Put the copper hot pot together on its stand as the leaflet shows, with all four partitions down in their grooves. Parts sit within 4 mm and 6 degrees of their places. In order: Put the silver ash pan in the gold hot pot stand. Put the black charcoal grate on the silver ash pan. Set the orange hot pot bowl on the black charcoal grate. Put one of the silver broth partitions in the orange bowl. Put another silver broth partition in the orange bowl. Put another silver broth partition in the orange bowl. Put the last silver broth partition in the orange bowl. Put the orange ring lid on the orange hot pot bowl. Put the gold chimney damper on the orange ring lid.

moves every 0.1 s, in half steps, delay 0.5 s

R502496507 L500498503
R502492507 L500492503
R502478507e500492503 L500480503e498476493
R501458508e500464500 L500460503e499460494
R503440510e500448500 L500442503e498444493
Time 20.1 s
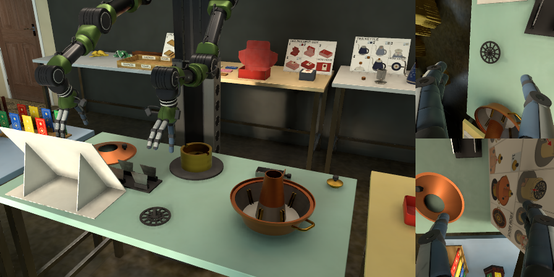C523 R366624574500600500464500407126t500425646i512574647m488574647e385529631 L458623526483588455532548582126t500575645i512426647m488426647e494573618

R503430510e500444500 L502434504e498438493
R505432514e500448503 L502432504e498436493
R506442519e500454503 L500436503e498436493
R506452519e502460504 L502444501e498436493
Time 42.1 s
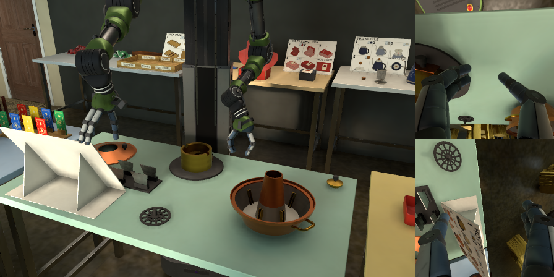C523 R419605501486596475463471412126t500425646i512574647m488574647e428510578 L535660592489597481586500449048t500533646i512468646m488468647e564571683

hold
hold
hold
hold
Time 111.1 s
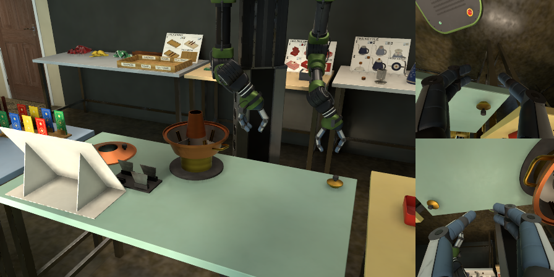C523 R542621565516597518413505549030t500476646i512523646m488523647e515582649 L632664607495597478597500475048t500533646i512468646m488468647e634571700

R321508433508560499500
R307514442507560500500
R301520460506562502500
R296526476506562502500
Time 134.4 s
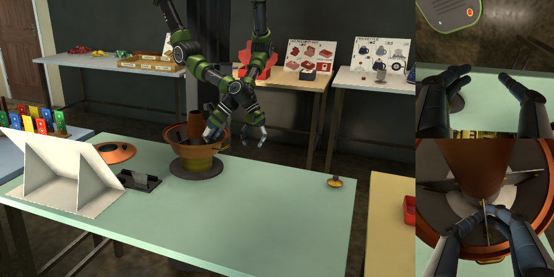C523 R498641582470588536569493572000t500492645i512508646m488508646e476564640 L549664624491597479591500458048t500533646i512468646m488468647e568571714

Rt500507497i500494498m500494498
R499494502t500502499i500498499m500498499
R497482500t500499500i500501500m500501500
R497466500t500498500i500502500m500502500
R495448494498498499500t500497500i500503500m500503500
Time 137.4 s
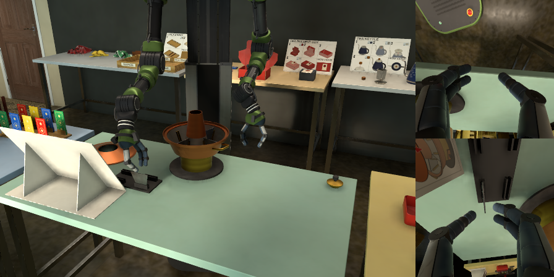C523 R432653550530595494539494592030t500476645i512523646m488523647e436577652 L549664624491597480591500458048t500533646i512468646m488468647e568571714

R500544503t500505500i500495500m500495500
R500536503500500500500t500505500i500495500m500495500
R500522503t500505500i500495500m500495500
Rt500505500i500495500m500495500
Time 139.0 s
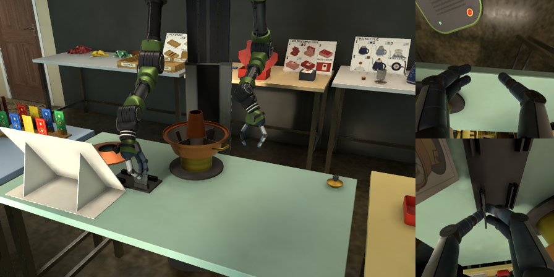C523 R432664551530595494539494592000t500492645i512508646m488508647e435575649 L549664624491597480591500458048t500533646i512468646m488468647e568571714

hold
R499494502
R499476502
R499450502
R499420502
R500398503
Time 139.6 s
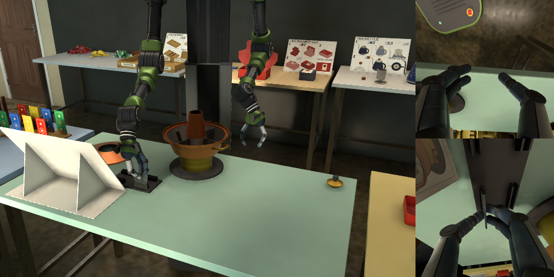C523 R432664551530595494539494592000t500492645i512508646m488507646e435575649 L549664624491597479591500458048t500533646i512468646m488468647e568571714

R500388503
R500382503
R500382503
R502380504
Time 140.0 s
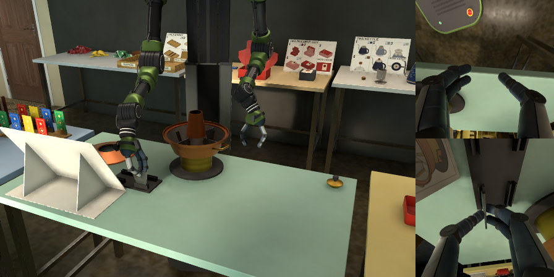C523 R432658551530595494539494592000t500492645i512508647m488507646e436576651 L549664624491597480591500458048t500533646i512468646m488468647e568571714

R509378512501502498500
R517378525
R530384547501506498500
R545396570503510500500
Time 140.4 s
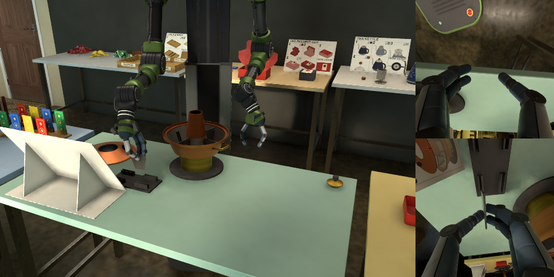C523 R432642551529595494539494592000t500492645i512508647m488507646e436578655 L549664624491597479591500458048t500533646i512468646m488468647e568571714

R562420595503514500500
R576446616503516500500
R585472627503518500500
R590488634502518497500
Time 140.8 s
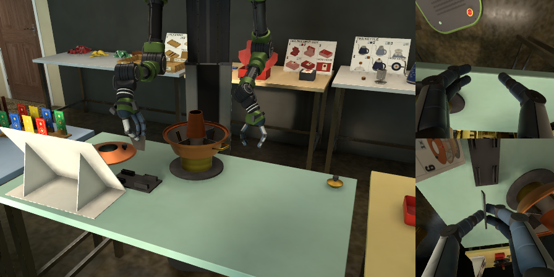C523 R434619554530595493541494591000t500492645i512508647m488507646e437579658 L549664624491597480591500458048t500533646i512468646m488468647e568571714

R589500633502518497500
R585508630502518497500
R580514624504518498500
R574522615504516498500
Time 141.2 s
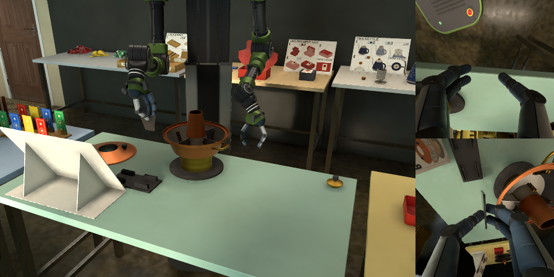C523 R444609568529595492547493588000t500492645i512508647m488507646e440581668 L549664624491597480591500458048t500533646i512468646m488468647e568571714

R565536600504514498500
R555550583501510498500
R536568556501508498500i500491496m500492497
R519578531
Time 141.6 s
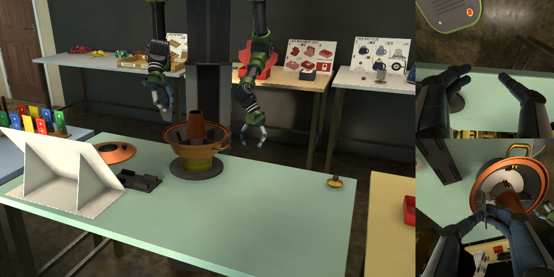C523 R460609592529595489557492581000t500492645i512508647m488507646e439582693 L549664624491597479591500458048t500533646i512468646m488468647e568571714

R506576512
R502564504
R500540500
hold
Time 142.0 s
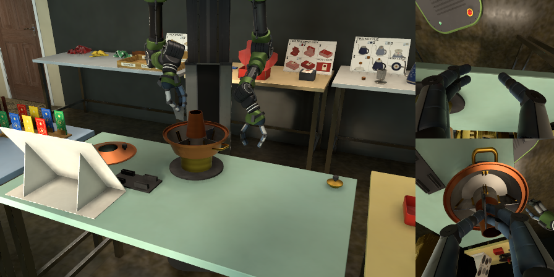C523 R469615605528595488563491577000t500492645i512508647m488507646e434580702 L549664624491597479591500458048t500533646i512468646m488468647e568571714

hold
hold
hold
R500506500
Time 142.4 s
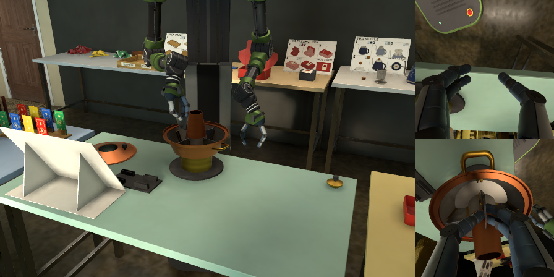C523 R470628608529595488564490576000t500492645i512507646m488508646e431579706 L549664624491597479591500458048t500533646i512468646m488468647e568571714

R501512498
R501520498500498500500
R503524500
R503528500
R503530500
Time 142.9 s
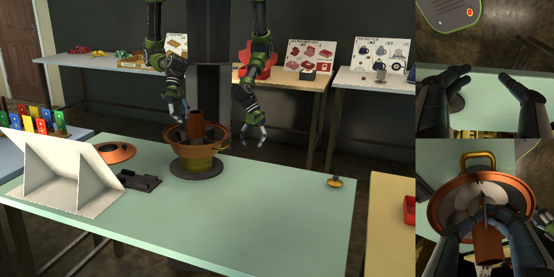C523 R470628608529595488564490576000t500492645i512507646m488508646e431579706 L549664624491597479591500458048t500533646i512468646m488468647e568571714

R501532498
R501532498
R501532498
R501530498
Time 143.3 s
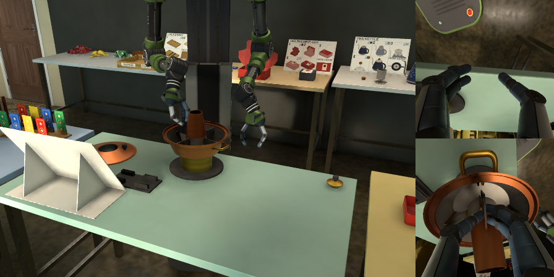C523 R470632607529595489563490577000t500492645i512507646m488508646e431579706 L549664624491597479591500458048t500533646i512468646m488468647e568571714

R501530498
R501526498
hold
R502508501t500509496
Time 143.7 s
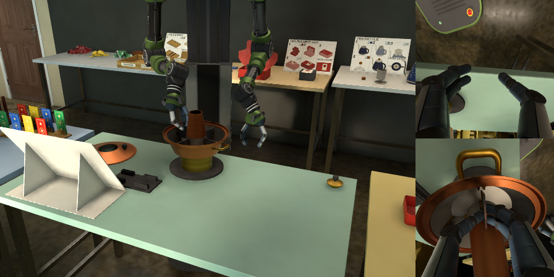C523 R471638607529595489563490577000t500492645i512507646m488508646e431579706 L549664624491597479591500458048t500533646i512468646m488468647e568571714

hold
hold
R499500502
hold
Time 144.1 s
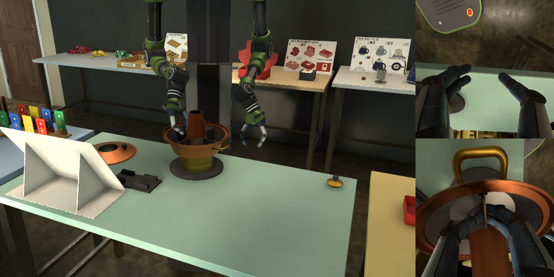C523 R471642607529595489563490577000t500492645i512507646m488508646e431579705 L549664624491597479591500458048t500533646i512468646m488468647e568571714

hold
R500498500t500507497i500493497m500494498
R500494500t500502499i500498499m500498499
R500480500t500499500i500501500m500501500
R497466500501502498500t500498500i500502500m500502500
R490444503503508500500t500497500i500503500m500503500
R477430508504520498500t500496500i500504500m500504500
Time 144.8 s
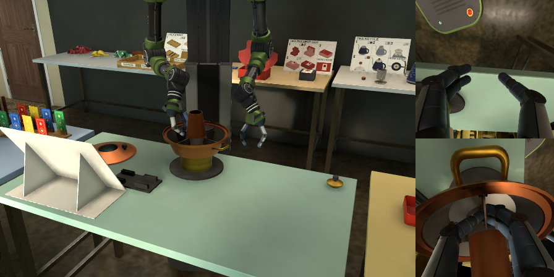C523 R471643607529595488563490577000t500492645i512507646m488507646e431579705 L549664624491597479591500458048t500533646i512468646m488468647e568571714

R449422519508544496500t500488500i500512500m500512500
R419428529513572492500t500481500i500519500m500519500
R394448539519596491500t500480500i500520500m500520500
R382474542520608493500
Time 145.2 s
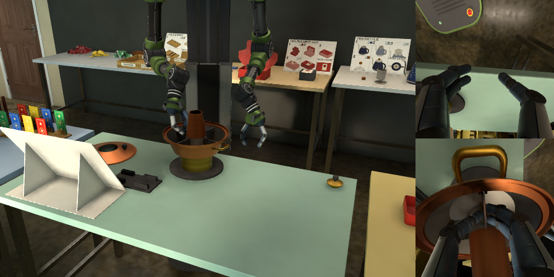C523 R471639607529595488564490577002t500490645i512509647m488509647e431579705 L549664624491597479591500458048t500533646i512468646m488468647e568571714

R378500541520614500500
R376520533518616506500
R373538521514616515500
R367552509508614526500
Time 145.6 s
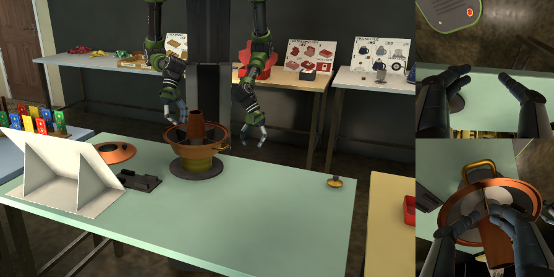C523 R464629609528595486577486562022t500480645i512519647m488519647e432578708 L549664624491597479591500458048t500533646i512468646m488468647e568571714

R359566503504610538500
R351578507503602550500
R355588532505590551500
R366596560508576546500
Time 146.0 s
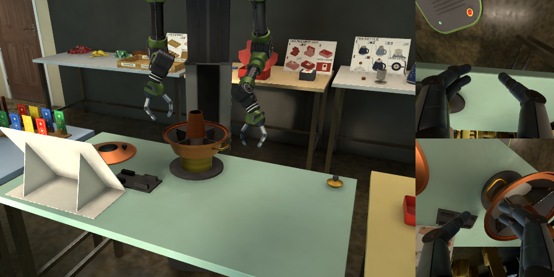C523 R442627615518596480598480496050t500466645i512533647m488533647e438578710 L549664624491597479591500458048t500533646i512468646m488468647e568571714

R396598587512560534500
R424598596513546522500
R456586577510530513500
R479570549
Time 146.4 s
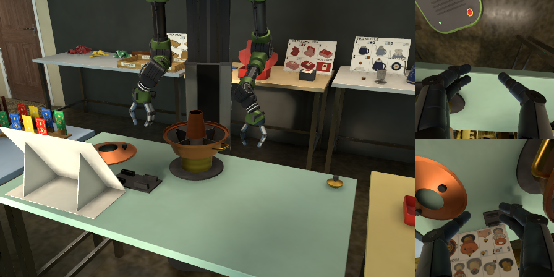C523 R422636616491598480583496445050t500466645i512533647m488533647e441580703 L549664624491597479591500458048t500533646i512468646m488468647e568571714

R492542521503508502500
hold
hold
R500502500
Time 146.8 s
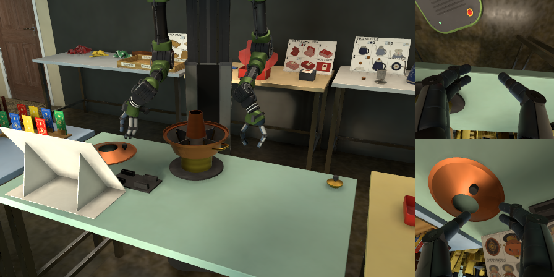C523 R402652627466594493556515418050t500466645i512533647m488533647e443581699 L549664624491597479591500458048t500533646i512468646m488468647e568571714

hold
hold
R502512501t500505500i500495500m500495500
R502526501500498500500
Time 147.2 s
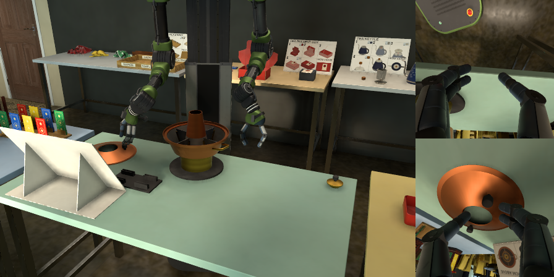C523 R399660633463593499549519415050t500466645i512533647m488533647e444581698 L549664624491597479591500458048t500533646i512468646m488468647e568571714

R502540501i500495500m500495500
R502548501t500505500i500495500m500495500
R502544501t500505500i500495500m500495500
R502536501t500505500i500495500m500495500
